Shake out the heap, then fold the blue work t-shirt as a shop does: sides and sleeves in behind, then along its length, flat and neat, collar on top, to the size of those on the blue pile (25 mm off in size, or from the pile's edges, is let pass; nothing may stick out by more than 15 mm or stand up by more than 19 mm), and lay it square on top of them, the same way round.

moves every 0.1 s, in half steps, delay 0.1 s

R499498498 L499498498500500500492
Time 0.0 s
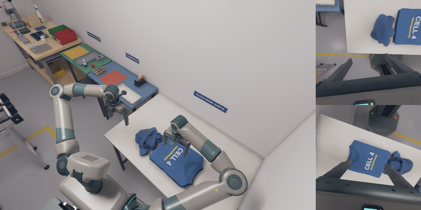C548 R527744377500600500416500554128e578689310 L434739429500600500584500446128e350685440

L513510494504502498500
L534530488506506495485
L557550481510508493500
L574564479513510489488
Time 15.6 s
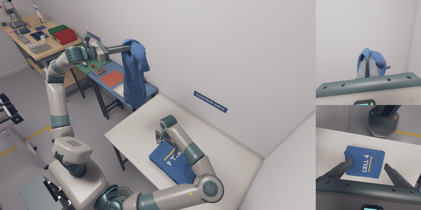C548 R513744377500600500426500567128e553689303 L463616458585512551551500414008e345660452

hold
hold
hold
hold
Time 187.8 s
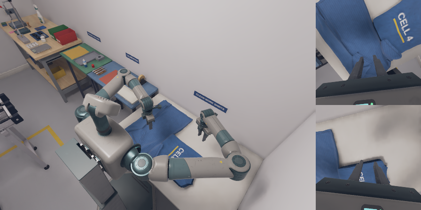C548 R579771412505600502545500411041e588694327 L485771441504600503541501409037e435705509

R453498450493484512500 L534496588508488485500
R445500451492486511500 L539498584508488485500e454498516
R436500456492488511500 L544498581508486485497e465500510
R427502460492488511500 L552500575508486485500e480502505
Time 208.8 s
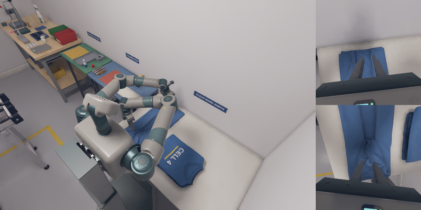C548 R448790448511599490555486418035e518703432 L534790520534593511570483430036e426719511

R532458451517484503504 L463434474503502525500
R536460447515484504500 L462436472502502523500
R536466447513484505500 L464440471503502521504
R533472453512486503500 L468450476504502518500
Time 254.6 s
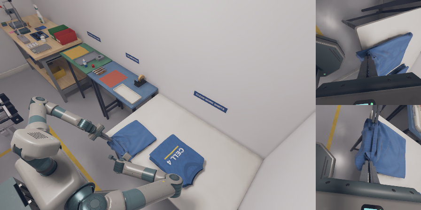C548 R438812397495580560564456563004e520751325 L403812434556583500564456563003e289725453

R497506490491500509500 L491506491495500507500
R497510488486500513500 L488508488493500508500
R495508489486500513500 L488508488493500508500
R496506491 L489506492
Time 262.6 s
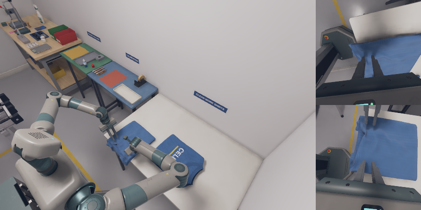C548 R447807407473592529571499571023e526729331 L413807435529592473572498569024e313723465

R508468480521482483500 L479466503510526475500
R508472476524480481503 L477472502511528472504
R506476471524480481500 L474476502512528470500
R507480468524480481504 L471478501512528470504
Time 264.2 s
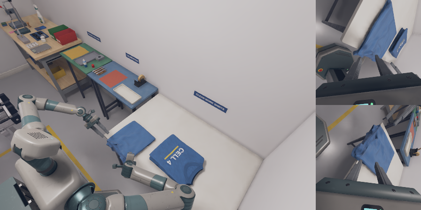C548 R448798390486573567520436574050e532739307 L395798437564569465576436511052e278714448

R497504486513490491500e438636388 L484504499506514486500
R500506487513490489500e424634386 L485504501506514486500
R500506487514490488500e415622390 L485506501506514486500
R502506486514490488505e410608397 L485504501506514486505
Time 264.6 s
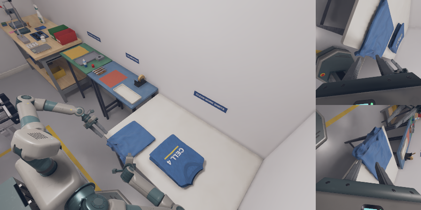C548 R447798388485569571512430571054e523761288 L392799438566564462570429502057e276714446

R500506487513492491500e420584414 L487506500505512488500
R499504489510494493500e432564433 L490504498504510489500
R500502491508494494500e443546448 L492504497505510491500
R500502491508494494500e449538454 L495502498505508491500
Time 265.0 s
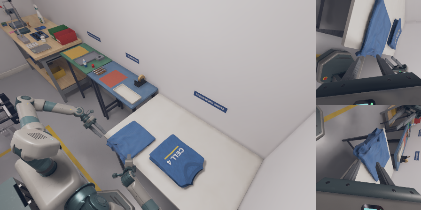C548 R447799386485565574505425566059e509777273 L390800438568561459565424495062e275714446

R499504489508494494500e455532458 L495502498505508491500e498514496
R497502490508496494500e458528460 L494502496503508492500e494522492
R497502490508496494500e462522463 L492502497503508492500e492528488
R498500492e472516474 L493502499502506495500
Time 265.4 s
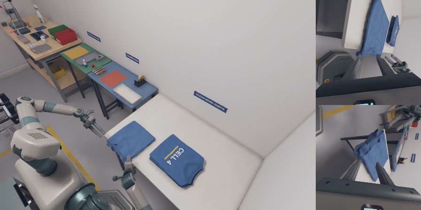C548 R447800385485562577500422563059e501783265 L389801438569558457561421490062e275716445

Le493520490
R501498497502500499500
Le493520490
hold
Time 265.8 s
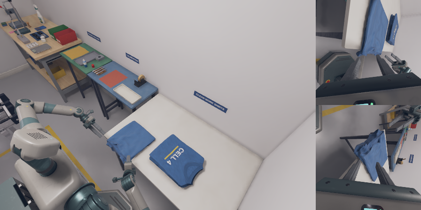C548 R447800384485561578498421562059e497785262 L389801438569557456559420488062e273719443

Le492522488
R498498496 Le491522487
hold
Le494524487
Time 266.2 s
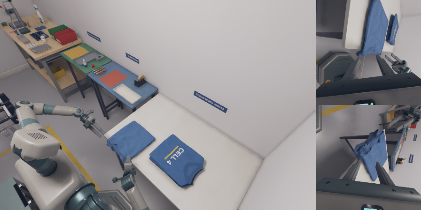C548 R447800384485561578498421561059e497785262 L389801438569557456559420488062e272722441

Le493526486
Le492530484
Le491532482
Le493534481
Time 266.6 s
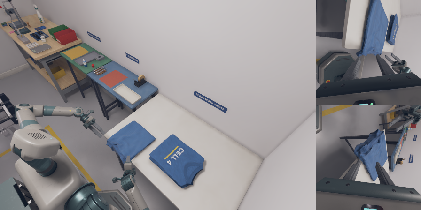C548 R447800384485561578498421562059e497785262 L389801438569557456559420488062e271726439

Le491538478
Le493542477
Le494546474
Le496548473
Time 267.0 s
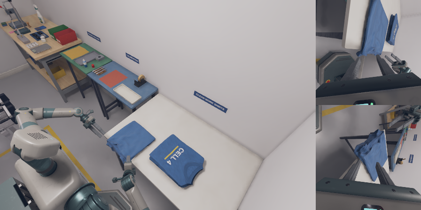C548 R447800384485561578498421562059e497785262 L389801438569557456559420488062e270732436

Le498554470
Le499560467
Le502564463
Le506568462
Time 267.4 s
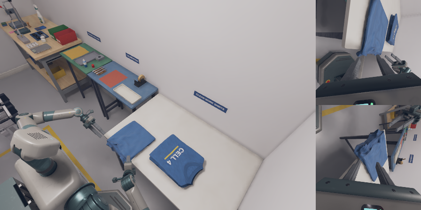C548 R447800384485561578498421562059e497785262 L389801438569557456559420488062e269741431

Le509570460
Le514572460
Le518572460
Le522572458
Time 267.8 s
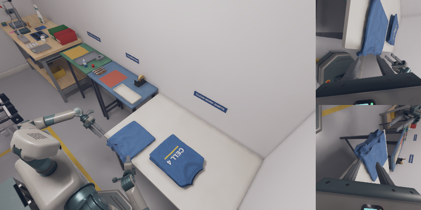C548 R447800384485561578498421562059e497785262 L388801438569557456559420488062e270752424

Le528574457
Le533574459
Le538574459
R498500496502498499504e494504492 L499500498501502497504e541572460
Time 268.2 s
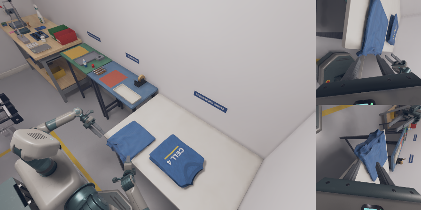C548 R447800384485561578498421562059e497785262 L389801438569557456559420488062e275765416

R496504491510492493500e465514461 L492506497505510488500e541564460
R495512485518486487506e444516432 L486512494508520480505
R494516478523482482500e439512416 L482516491512526474500
R495518480526480481504e453500418 L486518489511524472503
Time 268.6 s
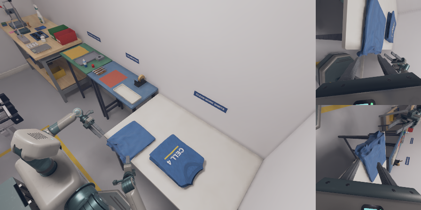C548 R446802383483557581491418556068e493787257 L387803438570553452552416482071e281776410

R494520483526478481500e468490431 L491518491503506474500
R492522488525482483504e473488440 L496522491494488478503
R491524491527490496500e458496442 L499524489487474482500
R490528494529500510504e443504443 L499530489486468485503
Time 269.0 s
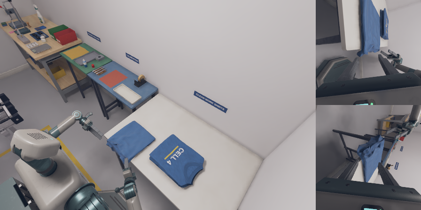C548 R445805381479548585477413543076e486786244 L386806437575544450539410478077e283780404

R490536494529504519500e436508451 L500532491486466485500
R492540497528506522503e442510464 L500534491486466485500
R493540499526508521500e454510478 L501532493486468485500
R494538501522508518500e471508490 L501530493488472488504
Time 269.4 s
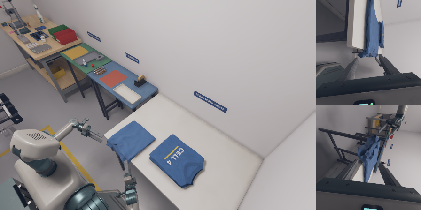C548 R443812380476529593486404526083e477787235 L386812435588531465532405495080e282787389

R494532501516506514500e484506499 L502524495488478490500
R496524500512504512500e495504504 L501520493492484493500
R497514499e500502504
Re501502502
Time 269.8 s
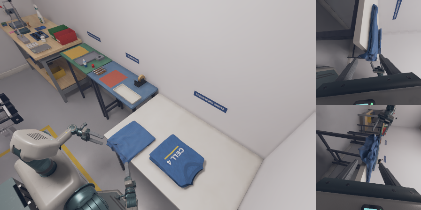C548 R442817381477517596496402517083e473788234 L386816435594524474526404505084e285790377

hold
hold
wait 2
R500498500502500499503 L502500499
R499500507500496500500 L510502502498504501500
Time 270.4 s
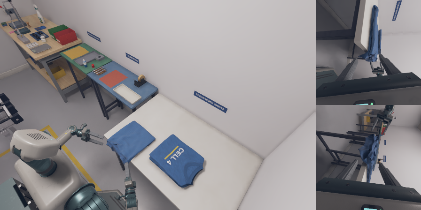C548 R442818381477517596496401516083e473788235 L386817435594524475526404505084e285791376

R499502516501492502500 L518504505497508499500
R499504525499488503500 L529506506497512499500
R499504530499486503500 L537510507497516499503
R496504533499486503500 L539510503496516500500
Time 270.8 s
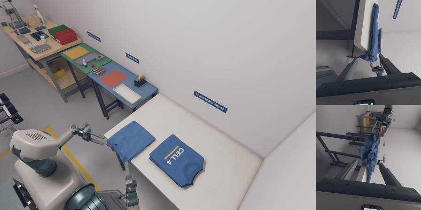C548 R442818383474516595496401516086e479788238 L389818435593523471525403506084e287792380

R493506532501484502503 L540510496496516500500
R490504534501486502500 L539510490496516500500
R490506534498488501500 L539510485497514499500
R487506537498492501500 L541508484497510499500
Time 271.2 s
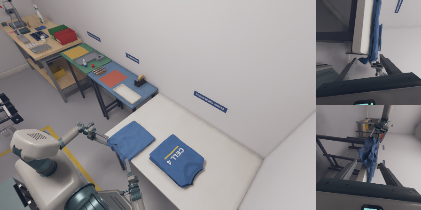C548 R441819389466516593496401515089e490786249 L396820435590522462526404506087e293794388

R485506538500494500500 L541508480497508499500
R482504536500496500500 L539508479
R485502529500496500496 L535506481500504500497
R489500519 L522502485
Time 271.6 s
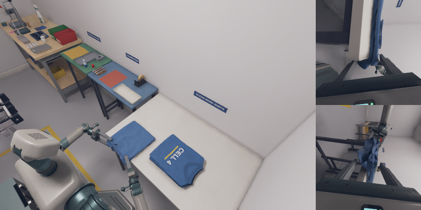C548 R439820396462516591496401515089e493787257 L403822433588520456525403506087e299796391

R495498507500498500493 L508496489500502500494
R496494497 L496492493500500500500
R497490495500500500493 L492490493500500500492
R497490495 L492490493
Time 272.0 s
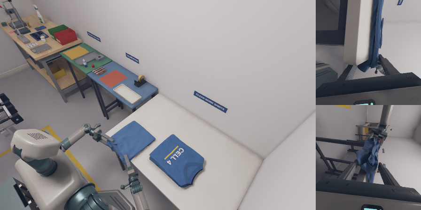C548 R438820398461516591496401516078e493788260 L405822431587520455526404506078e300796391

R497490495500502500494 L493490495500498500493
R500492496500504500496 L496490495500496500495
R500492496503504501496 L496492497500496500496
R500494496503504501500 L496492497501496497496
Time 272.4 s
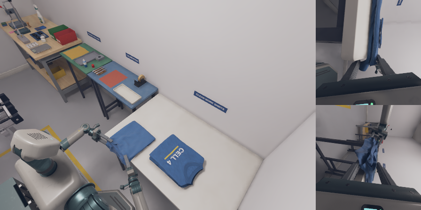C548 R437819398462516591496401516066e492788259 L404820430588521456526404506065e298796389

R501494497503504501495 L496492497501496497490
R499494498501504502495 L496494497499494498500
R499494498503504501493 L497494499500494500491
R499494498503504501500 L497494499500494500500
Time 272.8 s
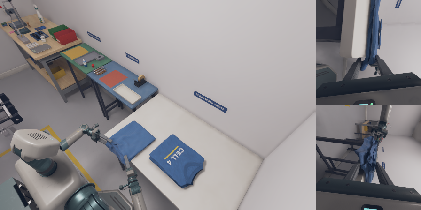C548 R437818397464515592497401515056e489789257 L404819430589520459525403507055e297796387

R501496497503504501497 L498494501501494497493
R501496497503506501500 L499494498
R501496497503506501495 L499496498499494498497e503504483
Le503504483
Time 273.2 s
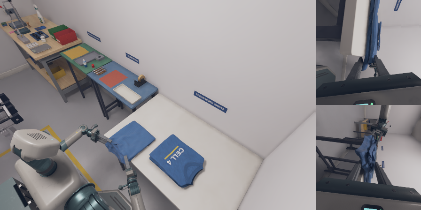C548 R438818397466513593498401513049e486791255 L404819430590519462524403507044e296796385

R501498497500504500497 L496498497500494500497
R501498497500504500500 L497496499500494500500
R499498498501504502496 L499496498500494500496
R499498498503504501500 L499496498499494498500
